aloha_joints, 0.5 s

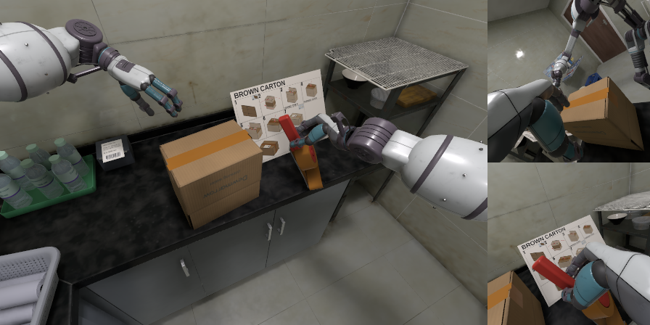R joints 73 53 -72 107 41 -34 94, 761 -102 207, 15 72 -68, 98 -20 1, 16, tips 21 39 153, 31 74 154, 5 77 154. L joints 101 54 -90 70 146 -82 -104, 737 314 306, 9 -37 -92, 34 88 -33, 90, tips 21 -3 153, 30 -113 155, 6 -113 154. Torso joints 526. Base. Head 6 46. Camera 161 8 703, 69 7 -72, 10 -100 0
[1.769, 0.949, -1.573, 1.229, 2.552, -1.429, -1.820, 0.75, 0.021, -0.003, 0.153, 0.030, -0.113, 0.155, 0.006, -0.113, 0.154, 1.277, 0.926, -1.254, 1.859, 0.719, -0.594, 1.647, 0.13, 0.021, 0.039, 0.153, 0.031, 0.074, 0.154, 0.005, 0.077, 0.154, 0.526, 0.000, 0.000, 0.000, 0.099, 0.799]

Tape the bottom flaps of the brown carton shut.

[1.770, 0.951, -1.572, 1.231, 2.552, -1.429, -1.820, 0.75, 0.021, -0.003, 0.153, 0.030, -0.113, 0.155, 0.006, -0.113, 0.155, 1.497, 0.879, -1.504, 1.716, 1.164, -0.564, 1.014, 0.01, 0.027, 0.071, 0.140, 0.029, 0.051, 0.144, 0.006, 0.069, 0.151, 0.526, 0.000, 0.000, 0.000, 0.100, 0.799]
